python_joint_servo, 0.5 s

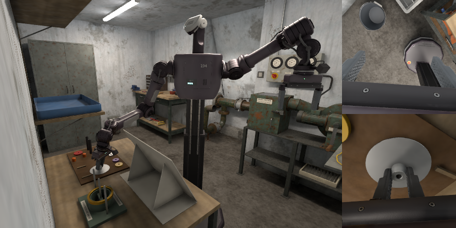R joints -8 22 28 79 -30 -76 105, 352 -554 850, -6 -28 -96, 98 -20 0, 23. L joints 142 49 -141 89 -84 32 117, 500 375 1266, 0 0 -100, 0 -100 0, 110. Torso joints 901. Base. Camera 1223 -33 1410, -96 -11 -25, -12 99 0
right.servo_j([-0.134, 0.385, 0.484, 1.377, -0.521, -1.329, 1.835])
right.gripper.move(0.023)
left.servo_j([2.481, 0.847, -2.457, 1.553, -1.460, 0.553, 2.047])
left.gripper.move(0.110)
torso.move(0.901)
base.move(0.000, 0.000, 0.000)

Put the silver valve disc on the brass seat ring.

right.servo_j([-0.194, 0.339, 0.574, 1.552, -0.579, -1.426, 1.805])
right.gripper.move(0.000)
left.servo_j([2.482, 0.849, -2.457, 1.555, -1.461, 0.552, 2.048])
